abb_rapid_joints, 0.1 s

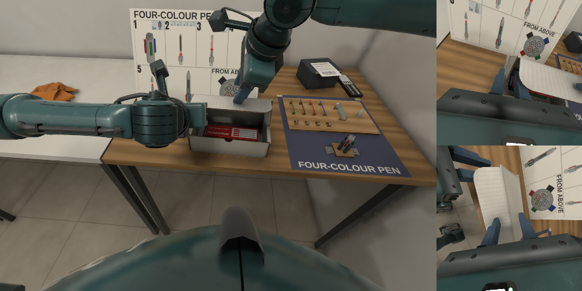R joints 108 26 -96 100 91 -69 -17, 498 -9 950, 33 26 -91, 94 0 34, 40. L joints 80 40 -89 131 25 -89 92, 486 108 892, 83 -3 -56, 0 -100 6, 20. Torso joints 275. Base. Camera 107 6 1201, 66 5 -75, 8 -100 0
T_ROB_R: MoveAbsJ [107.9,25.6,-95.8,99.8,91.3,-69.3,-16.7], vmax, fine, tool0;
T_ROB_R: g_MoveTo 39.8;
T_ROB_L: MoveAbsJ [80.0,40.3,-89.0,130.8,24.6,-88.8,92.5], vmax, fine, tool0;
T_ROB_L: g_MoveTo 20.1;
Set_torso [275.3];
Set_base [0.0,0.0,0.0];

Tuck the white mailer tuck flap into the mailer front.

T_ROB_R: MoveAbsJ [107.7,25.5,-96.0,99.9,91.0,-69.2,-16.4], vmax, fine, tool0;
T_ROB_R: g_MoveTo 40.0;
T_ROB_L: MoveAbsJ [80.9,43.4,-87.0,136.2,27.1,-91.6,92.4], vmax, fine, tool0;
Set_base [0.2,0.1,0.0];
